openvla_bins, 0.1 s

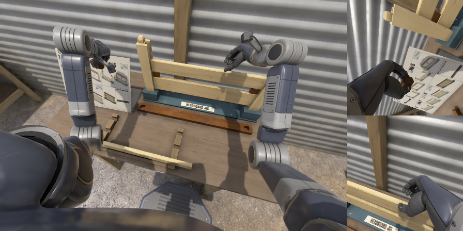R 229 -217 593, -42 27 87, 25 -89 39, 31, tips 15 24 124, 22 70 125, 4 70 126, -13 71 122, -28 72 109. L -322 -223 601, -53 26 81, -39 77 -50, 12, tips 15 -33 124, 23 -60 125, 7 -60 125, -10 -42 56, -22 -42 51. Base. Camera 1380, 0 -55 -84

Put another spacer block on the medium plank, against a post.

128 128 128 128 128 128 82 128 128 128 128 128 128 128 128 128 128 128 128 128 128 128 140 118 119 128 126 126 1 128 128 128 128 128 128 128 128 128 128 128 128 128 128 128 128 128 128
